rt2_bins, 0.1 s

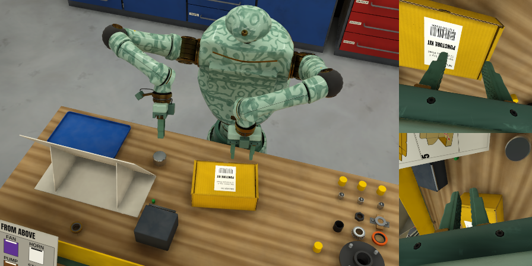R 517 -242 213, 50 7 -86, -86 -11 -50, 15. L 527 53 180, 10 2 -99, -13 99 0, 54. Base. Camera 1490 83 1359, -65 -12 -75, -20 98 1

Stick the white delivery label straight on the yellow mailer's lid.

0 128 128 128 128 129 128 220 128 142 137 130 125 127 117 128 128 128
